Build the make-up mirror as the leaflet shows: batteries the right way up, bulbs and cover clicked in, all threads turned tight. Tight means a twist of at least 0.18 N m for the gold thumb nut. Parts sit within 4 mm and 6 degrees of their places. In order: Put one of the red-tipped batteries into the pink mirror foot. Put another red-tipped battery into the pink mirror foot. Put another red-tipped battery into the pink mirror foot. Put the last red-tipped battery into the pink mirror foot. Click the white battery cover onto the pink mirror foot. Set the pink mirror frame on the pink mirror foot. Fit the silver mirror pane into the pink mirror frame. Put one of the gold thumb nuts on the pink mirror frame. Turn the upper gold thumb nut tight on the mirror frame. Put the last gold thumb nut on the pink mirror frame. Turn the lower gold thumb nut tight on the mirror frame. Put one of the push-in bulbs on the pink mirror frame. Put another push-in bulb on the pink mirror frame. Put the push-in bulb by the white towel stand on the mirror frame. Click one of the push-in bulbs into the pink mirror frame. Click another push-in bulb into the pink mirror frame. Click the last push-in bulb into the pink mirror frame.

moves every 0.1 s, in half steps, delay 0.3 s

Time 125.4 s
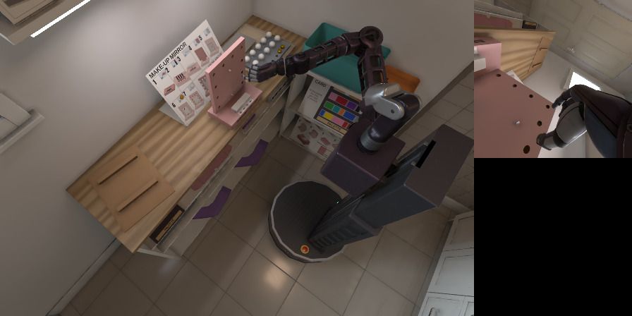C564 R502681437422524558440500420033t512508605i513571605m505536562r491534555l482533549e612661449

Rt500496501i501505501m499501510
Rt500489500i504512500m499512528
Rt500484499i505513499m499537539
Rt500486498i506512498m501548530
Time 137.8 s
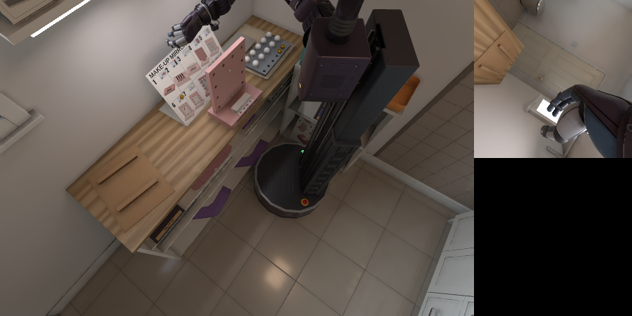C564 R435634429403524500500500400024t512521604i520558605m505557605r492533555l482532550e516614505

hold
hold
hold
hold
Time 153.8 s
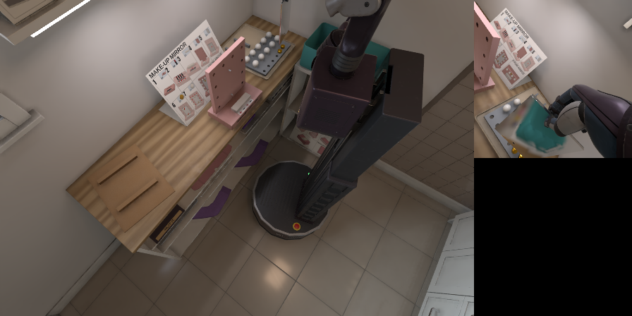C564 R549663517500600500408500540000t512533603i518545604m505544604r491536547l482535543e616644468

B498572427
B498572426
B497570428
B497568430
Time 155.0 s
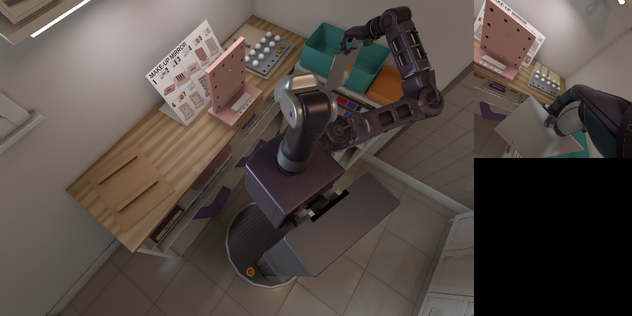C564 R594663435500600500446500584000t512533603i518545604m505544605r491536547l482535543e622644356

B499517482
B499509491
hold
hold
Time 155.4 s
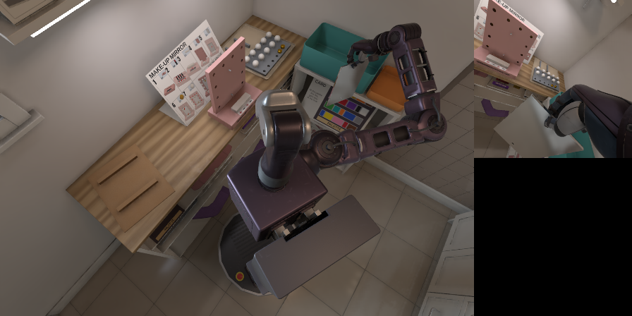C564 R595663422500600500453500588000t512533603i518545604m505544605r491536547l482535543e618644342

hold
hold
hold
R476500500500498500500
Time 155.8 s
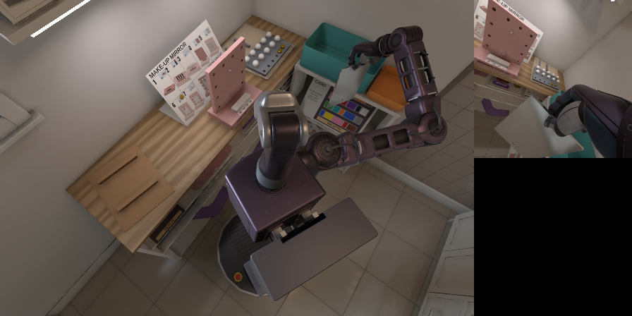C564 R596663421500600500453500589000t512533603i518545604m505544605r491536547l482535543e617644341

R457504505502494500500e500486506
R437508511504492502500e499476510
R421510512504490502500e497480516
R411510511504490502500e494488524
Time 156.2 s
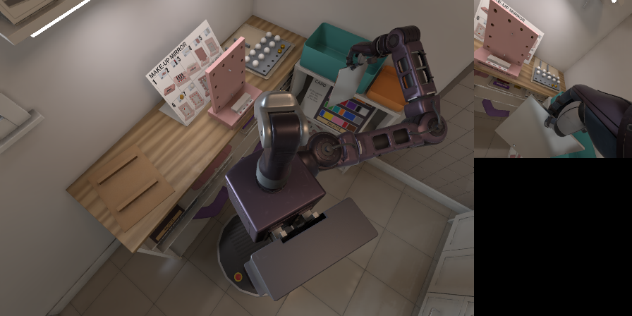C564 R590664422500600501451499587000t512533603i518545604m505544605r491536547l482535543e617642341

R407510512504488504500
R409510513504488504500
R409510513504488504500
R409512511504490504500
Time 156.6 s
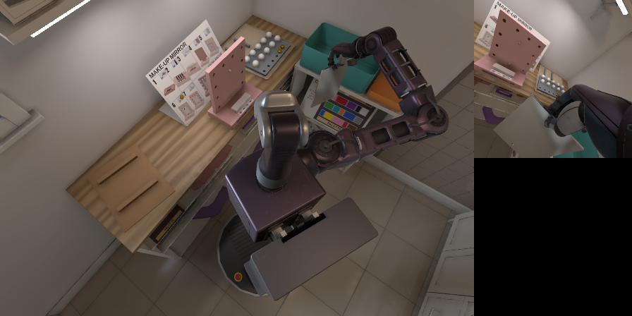C564 R574666424497600503445496584000t512533603i518545604m505544605r491536547l482535543e616639346

R409512511504490502500
R409510511504488502500
R409510511504488504500
R409510513504488504500
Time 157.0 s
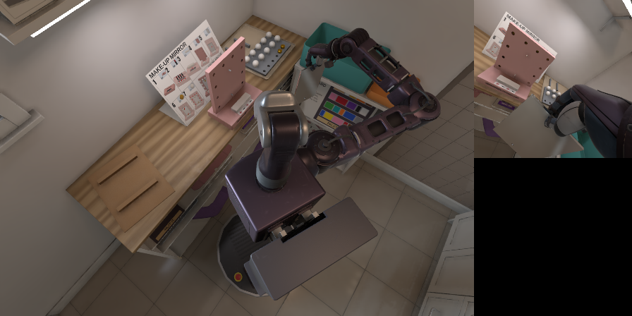C564 R555669427495600505439493579000t512533603i518545604m505544605r491536547l482535543e612638355

R409510513504490502500
R409512511506490502500
R409510511506488504500
R411510511504488504500
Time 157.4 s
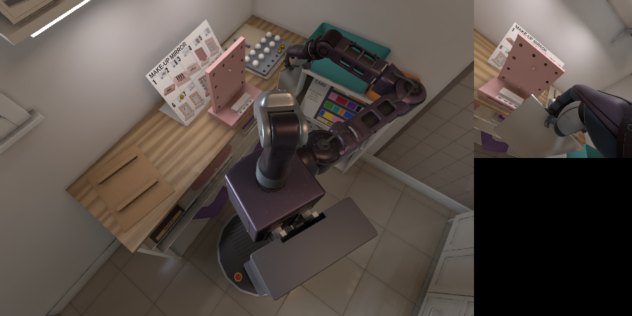C564 R536671430492599507433490573000t512533603i518545604m505544605r491536547l482535543e605637367

R409510511504488502500
R409512511504490502500
R411512511506490504500
R417514511506490504500
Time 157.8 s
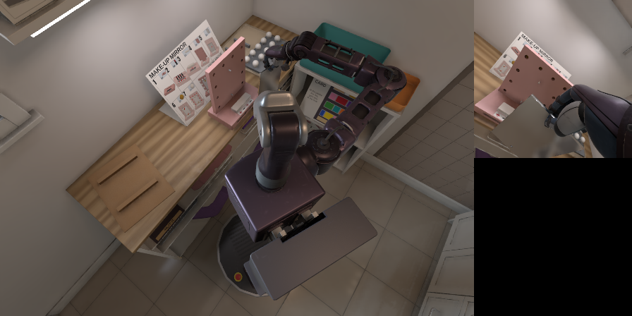C564 R517674433489599509427486567000t512533603i518545604m505544605r491536547l482535543e595638379

R427518510504492502500e449496536
R443524511502494502500e458496527
R459528513e466504519
R473528510502498500500
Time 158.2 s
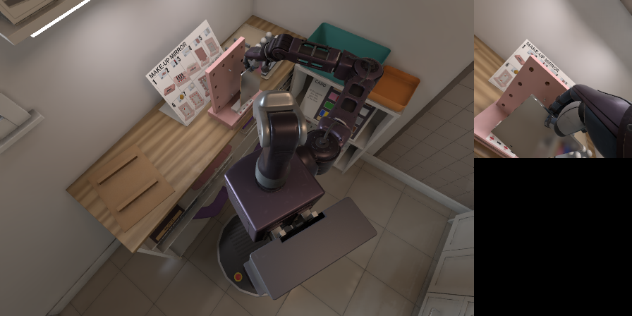C564 R499678436486599510423483561000t512534603i518545604m505544605r491536547l482535543e583638388

R483522509
R490512503
hold
hold
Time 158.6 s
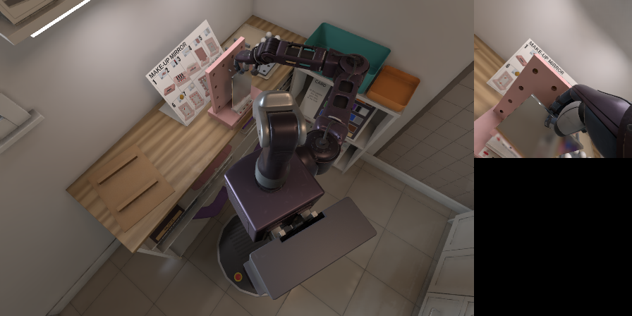C564 R492684439486598511421482559000t512534603i518545604m505544605r491536547l482535543e577640391

hold
hold
R500498496t504539472i497483491m499483490
R502496494
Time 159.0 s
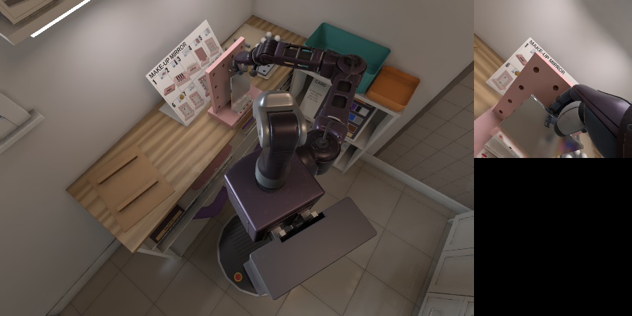C564 R492685439486598511422482559000t512534603i518545604m505544605r491536547l482535543e576640391

Ri497484492
Ri496487494
hold
Rt507537473i497485492m500480488
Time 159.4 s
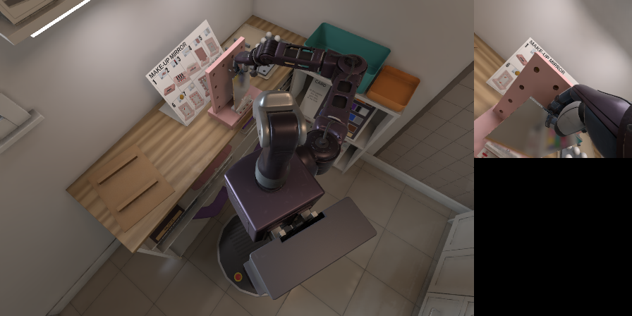C564 R492684439486598511422482559000t510534603i520544604m504546606r491536547l482535543e577640391

R498498498502502502500i497482491
R496502500507506507500
R492504501513512513500t508536474i497485492m500479487
R490506501518516520500i496488493m500478486
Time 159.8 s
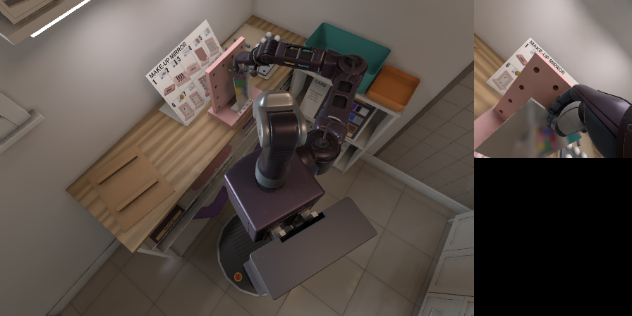C564 R492684439485598512422481560000t509535602i519545604m504547606r491536547l482535543e577640391

R488506503522516522500i497487493m500477485
R488506503520516522500i497486492m500476485
R488508501518514520500t511535475i498484491
R490514501513510513500
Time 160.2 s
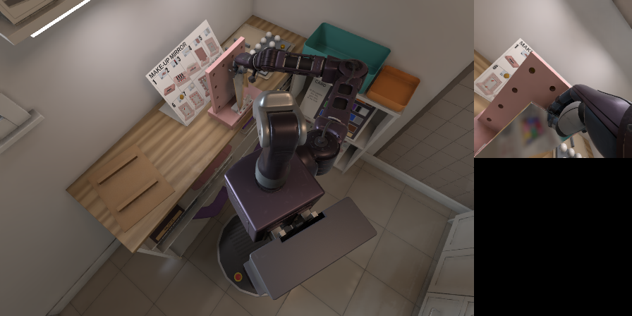C564 R490686441475594525432465564000t506536602i518544604m504548607r491536547l482535543e579645390

R492518501t512535475i497487493m500475483
R492518503
R492518503i497485492
Rt513533476
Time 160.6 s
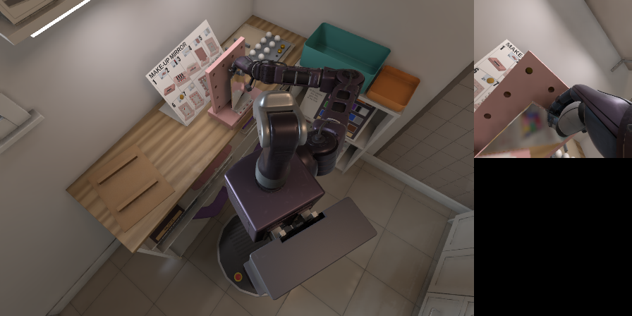C564 R488688442468588536441452565000t506537602i518544604m504548607r491536547l482535543e579653389

Rt513532477m499472481
R500512502t514530479i496487493m499471480
hold
Rt515530479i496485492m499470479
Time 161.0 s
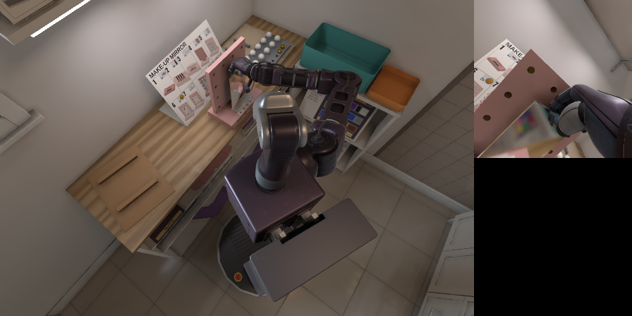C564 R487689442468587536441451564000t506540600i521544604m505550607r491536547l482535543e578654389

R502504498i498481489m499471479
R502496496
R502490496500500500500t516530479i496484492
R502482494
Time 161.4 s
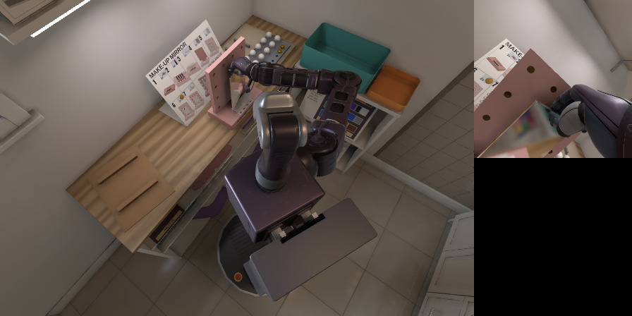C564 R487689442468587536441452565000t506539600i520544604m505550607r491536547l482535543e578654389

R503478492
R503480492
hold
R500494496502500500500t516531478m499470478
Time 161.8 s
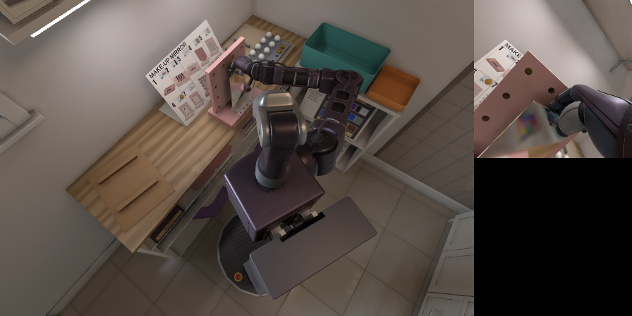C564 R488687442468587536441452565000t507539601i521544604m505550607r491536547l482535543e579652389

hold
hold
R504502494t517531478i495483491
R509506491
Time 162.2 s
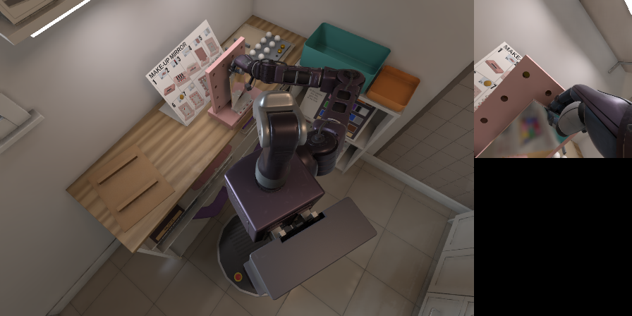C564 R488685442468587537441451564000t508539601i521545604m505549607r491536547l482535543e579652388

R511508489
R511508489i495480489
R507510491
R502508494i495476487m499475480
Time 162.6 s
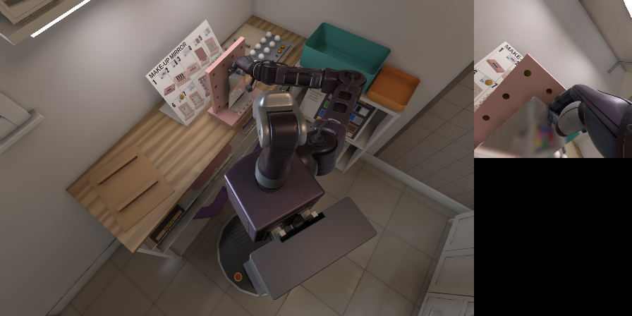C564 R490687440468587537441451564000t510538602i520547605m505548607r491536547l482535543e581652387

R500506496
hold
Rt508532478i495475486m499477483
Rt500531479i495474485m499486490
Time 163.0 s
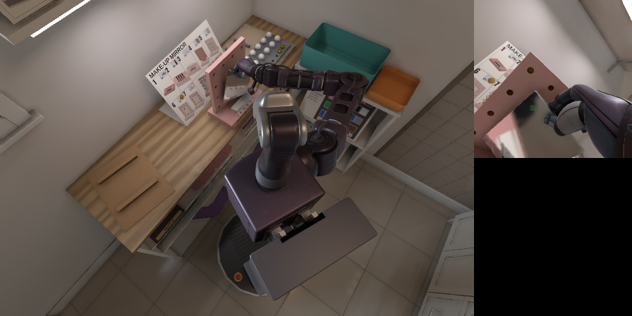C564 R491688439467587537441451564000t516537602i520549606m505545605r491536547l482535543e582653387

Rt491525483i497480490m500502504
Rt488517490i498486494m500507509
Rt487514493i498488495
Rt486512494
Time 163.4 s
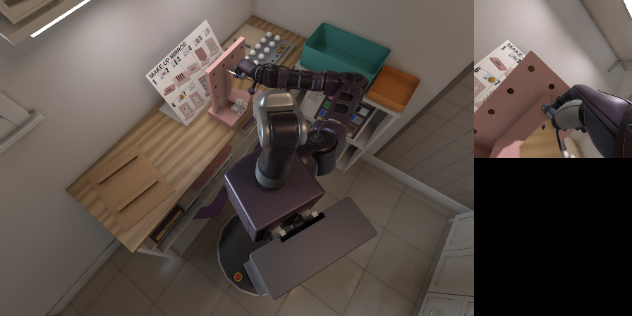C564 R491689439468587537441451564000t531548596i518542603m504525592r491536547l482535543e582653387

Rt485513494i497488495
Rt483514494i495490496
Rt483514495i496491496
Rt485512495
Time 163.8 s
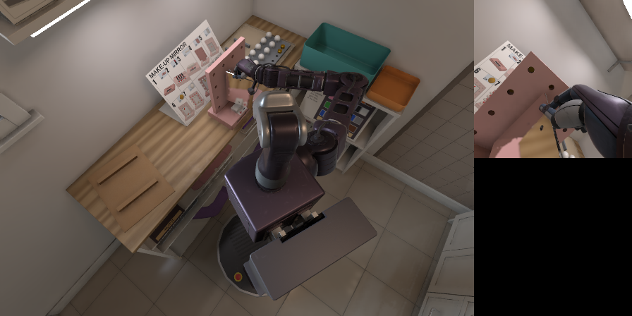C564 R491688439467587537441451564000t534545598i521541604m504531599r491536547l482535543e582653387

Rt485510496m500501501
hold
R496500502
R492500503
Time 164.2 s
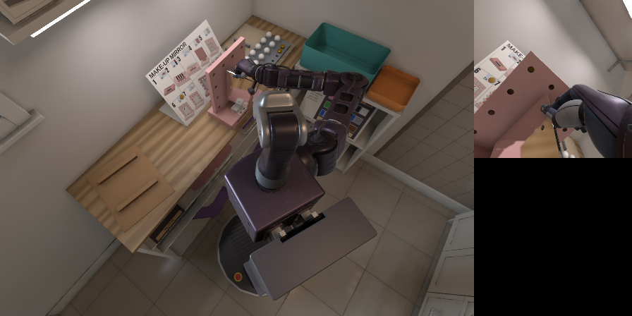C564 R491688439467587536441451564000t532547598i519543605m504531599r491536547l482535543e582653387

R488502505
R488500505
R490500503
R492500503
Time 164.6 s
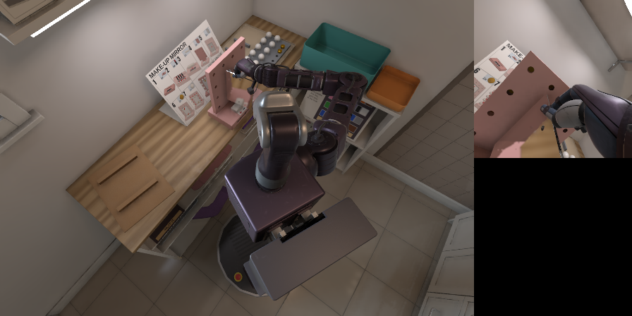C564 R490688440467587536441451564000t532546598i519543605m504531600r491536547l482535543e581653387

hold
hold
hold
Rt489508497i499491496m500502501
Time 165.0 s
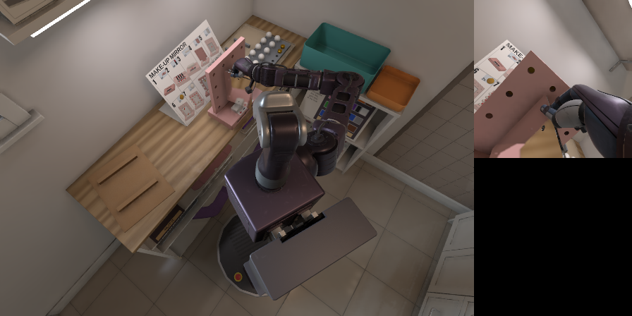C564 R488689441468587536441451565000t532546599i519543604m504531600r491536547l482535543e579654388

R496500500t487498502i500499499m501509503r500499503l501499502
Rt486485505i501507500m501518505r501497505l501499505
R498500498t485480506i501510501m501519504r500499504l500499506
Rt484478505i501510501r500500502l500499504
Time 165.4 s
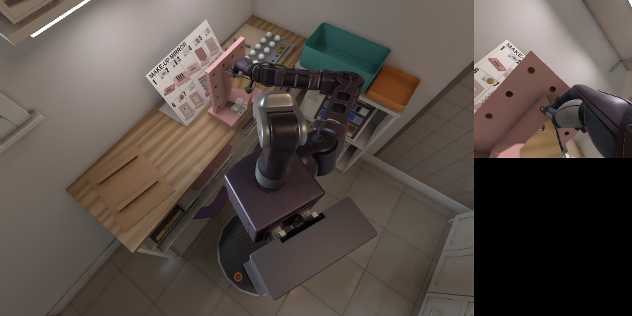C564 R488689441468587536441451564000t532545599i519543604m504534601r491536548l482534543e579654388

Rt485483503i501508501r500500502l500499502
Rt488493500i500503500l500500501
Rt495501500i500499500r500500502
Rt500504500r500500502
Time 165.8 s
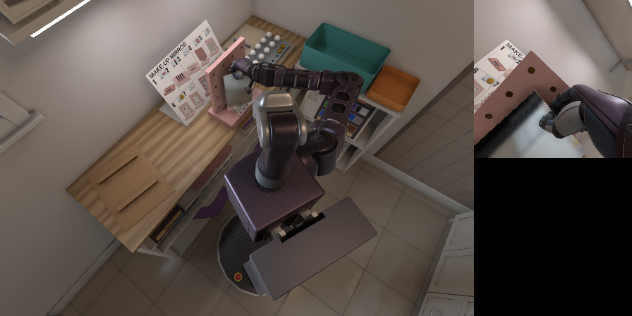C564 R488689441468587537441451564018t516523605i520554605m505553605r492534553l482533549e579654388

Rt502504500
hold
hold
R496498498
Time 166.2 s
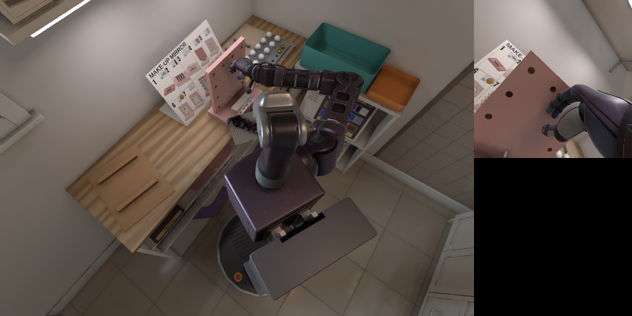C564 R488689441468587537441451564017t512524605i520554605m505553605r492534555l482533550e579654388

hold
hold
R498500498
hold
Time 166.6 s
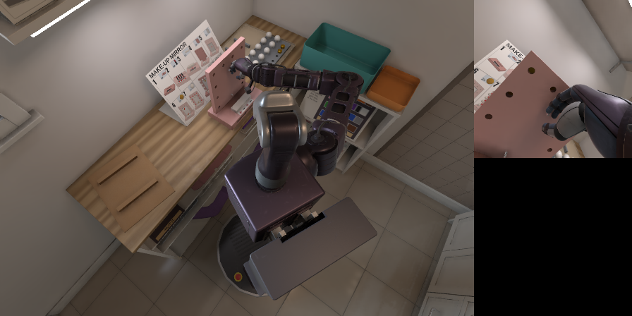C564 R488689441468587537441451564016t512525604i520553605m505553605r492534555l482533550e579654388

hold
hold
hold
hold
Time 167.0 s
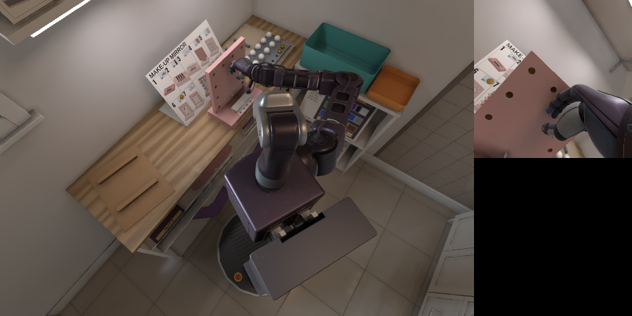C564 R487689441468587537441451564016t512525604i520553605m505553605r492534555l482533550e579654388

hold
hold
hold
R515498485e519490492
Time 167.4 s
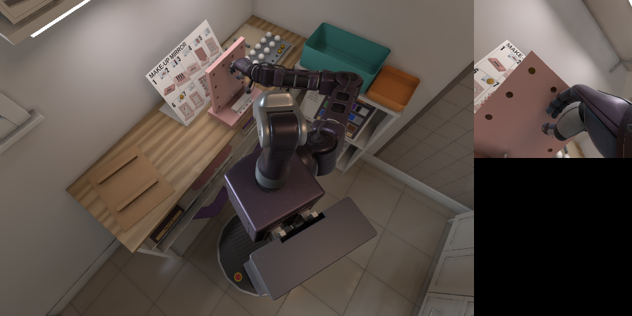C564 R487689441468587537441451564016t512525604i520553605m505553605r492534555l482533550e579654388

R533498471t501494500i500506500m500506500e538486481
R549496462t501482500i500518500m500518500
R560496459t500471500i500529500m500529500
R572494454t500471498i500527499m500529500
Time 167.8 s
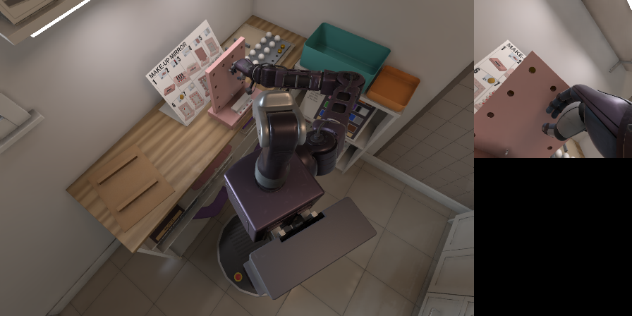C564 R491689438468587537441451564018t512524605i520555605m505555605r492534555l482533550e582653386

R582490449i500516499
R582490449t500491498i500508498
R574492454
R555496466
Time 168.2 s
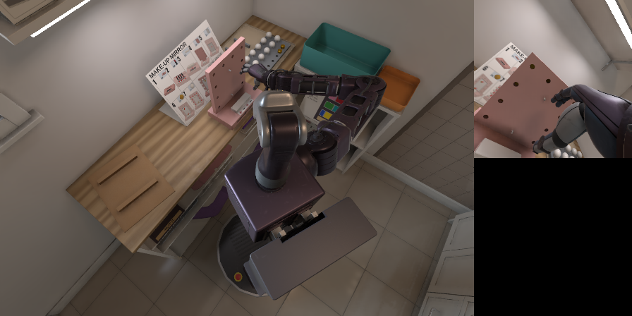C564 R506687429468587537441451564081t513493604i520586605m505587605r492534555l482533550e597648376

R538498477
R517498487i500503499
hold
R498500500
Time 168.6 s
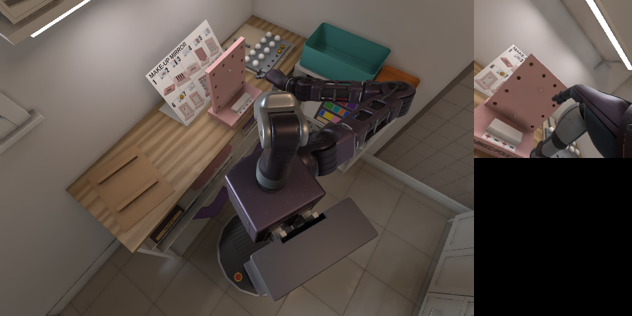C564 R519686422467587537441451564081t512490603i520586605m505589605r492534555l482533550e606641365

hold
hold
hold
R498500500
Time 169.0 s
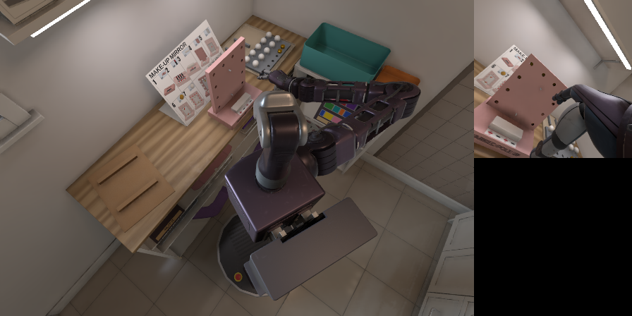C564 R520686421467587537441451564081t512490603i520588605m505589605r492534555l482533550e607641365

hold
R498502500
R498500500
hold
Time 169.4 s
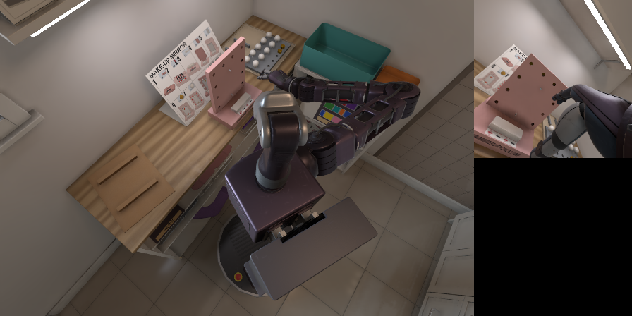C564 R520686421467587537441451564081t512490603i520588605m505589605r492534555l482533550e607641365

hold
hold
hold
Rt500499500i500502499
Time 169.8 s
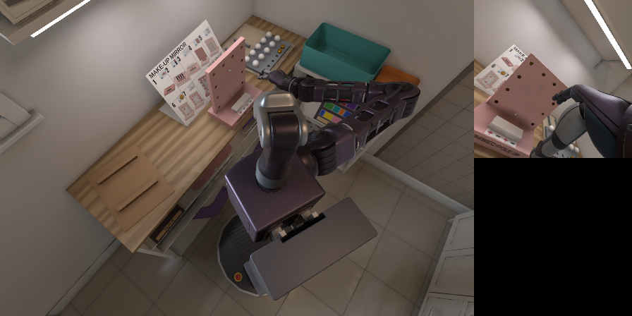C564 R520686421467587537441451564081t512490603i520588605m505589605r492534555l482533550e607641365

Rt500494498i500508496m500504498r500499504l501499501
Rt500487494i499515492m499511494r498508525l501498512
Rt499484489i498520486m499514491r497538541l497517534
Rt500486489m498514491r494569529l493553532
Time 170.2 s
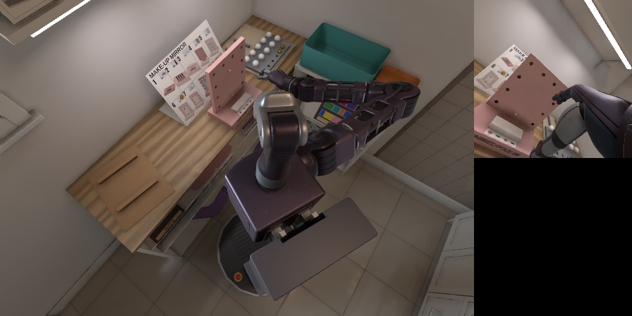C564 R520686421467587537441451564081t512487602i520589604m505590605r492533556l482533550e607641365

Rt499492492i499511490m499512491r497565507l491571506
Rt500496496i500504496r502540491l494554486
Rr503516492l499521486
Rt501499499m500501499l500507493
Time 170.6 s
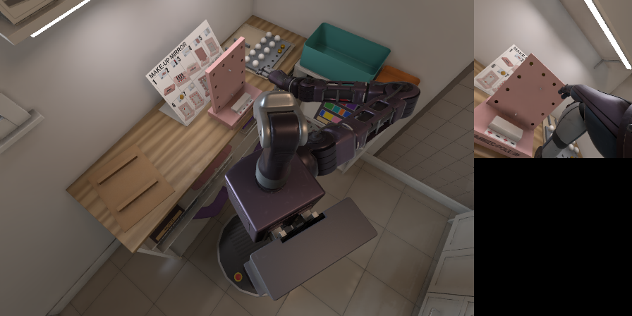C564 R520686421468587537441451564081t512470591i518609591m503607594r486595596l476581587e607641365

Rr501503498 B498496504
Rl500503497 B493486515
B487473527
B484465534
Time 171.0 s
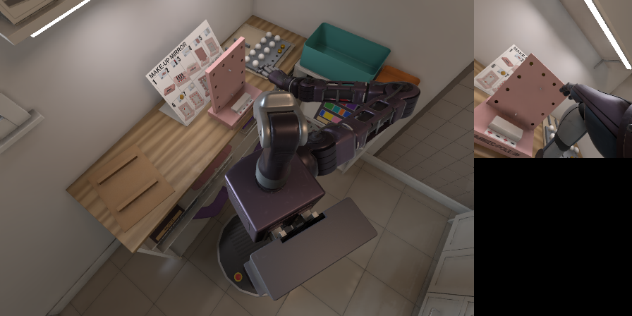C564 R519686421467587537441451564081t513469589i518610590m503611591r489610588l474604571e607641365

B485466534
B489475525
hold
hold
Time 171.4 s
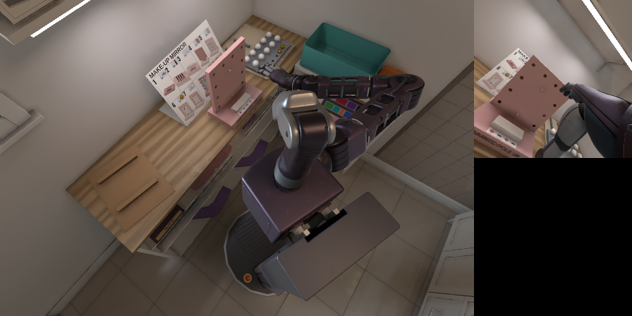C564 R523686423464587533435451558081t513469589i518610590m503611591r490611588l474605570e614641374

hold
hold
hold
hold
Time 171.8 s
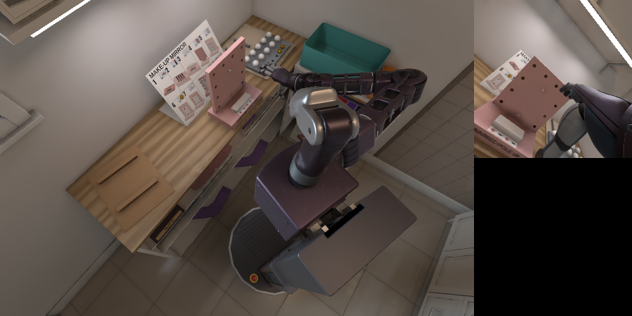C564 R521686422464587533434451557081t513469589i518610590m503611591r490611588l474605570e615641377

hold
hold
R506518495500492494500
R521540492501484490500
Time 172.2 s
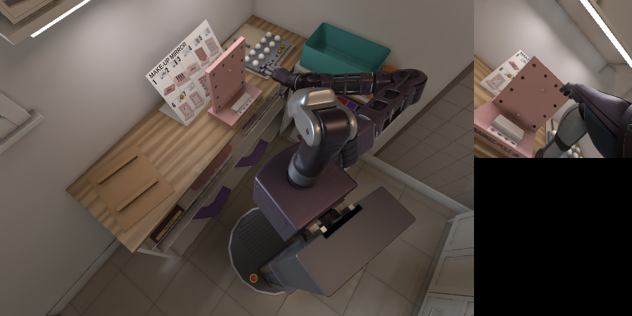C564 R522686423463587533434451557081t513469589i518610590m503611591r490611588l474605570e615641376

R531558491503478486500
R535568487503472484500
R537574485501470482500
R539578485502470480500
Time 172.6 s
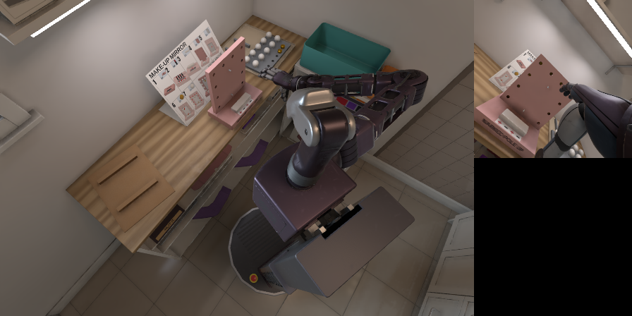C564 R526694421466589530426455549081t513469589i518610590m503611591r490611588l474605570e616640375

R537576485504470480500
R535572485503472482500
R537574485501472482500
R538578483502470480500
